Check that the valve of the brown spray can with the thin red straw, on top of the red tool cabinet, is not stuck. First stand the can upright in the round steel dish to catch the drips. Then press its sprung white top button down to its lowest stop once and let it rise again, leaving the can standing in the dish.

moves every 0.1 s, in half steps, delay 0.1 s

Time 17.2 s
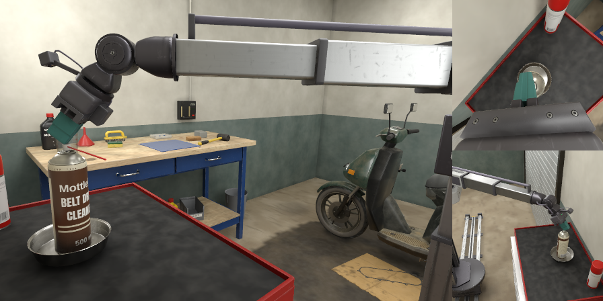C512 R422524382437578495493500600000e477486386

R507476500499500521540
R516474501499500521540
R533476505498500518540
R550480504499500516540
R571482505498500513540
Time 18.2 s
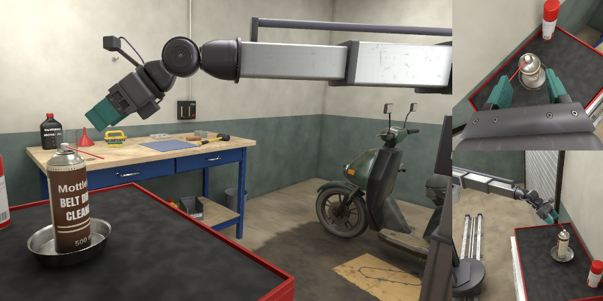C512 R442516384421561495493500600065e505486388

hold
hold
R500500500
R510500499
R531500501
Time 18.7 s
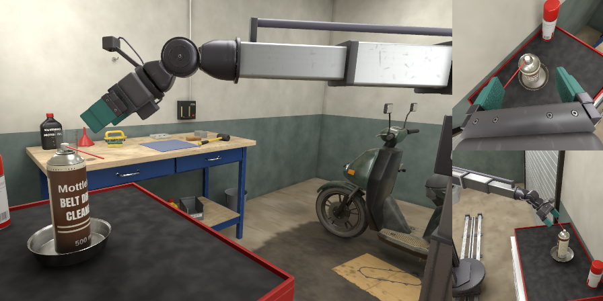C512 R441516384421561495493500600094e505486388

R559500505
R586500508
R588500507
R566500505
R537500502
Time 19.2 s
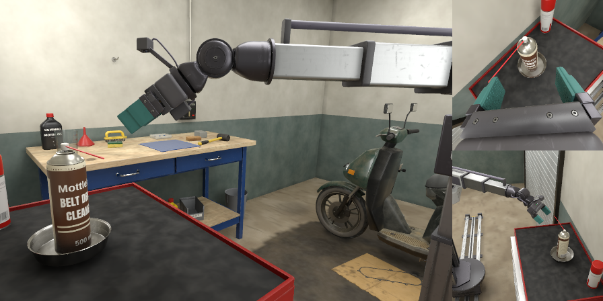C512 R458516385421561495493500600094e520486389

hold
hold
R500500500
hold
hold
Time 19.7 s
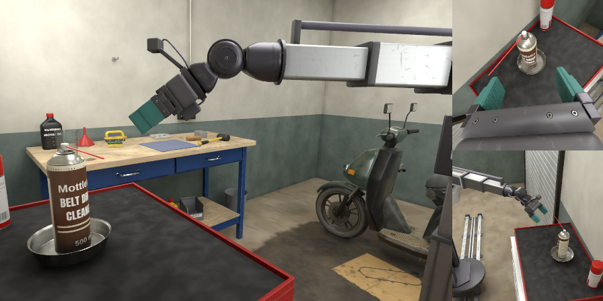C512 R461516385421561495493500600094e525486389

hold
hold
hold
hold
